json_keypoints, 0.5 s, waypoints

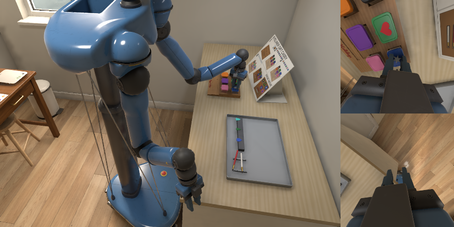R 332 -427 960, 22 -18 -96, -64 -77 0, 28. L 519 452 902, 0 0 -100, 88 -48 0, 22. Base. Camera 335 -897 1840, -14 73 -67, 99 17 -1
{"right": {"points": [305.6, -405.0, 1075.3, 347.0, -408.7, 960.3, 316.3, -445.3, 960.3]}, "left": {"points": [519.1, 451.9, 1022.3, 537.1, 441.7, 902.2, 500.3, 461.8, 902.3]}, "base": [0.0, 0.0, 0.000]}

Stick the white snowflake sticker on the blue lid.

{"right": {"points": [304.8, -404.7, 1074.7, 346.3, -408.5, 959.6, 315.6, -445.0, 959.6]}, "left": {"points": [519.1, 451.9, 1020.3, 541.0, 439.5, 900.2, 496.3, 464.0, 900.3]}}
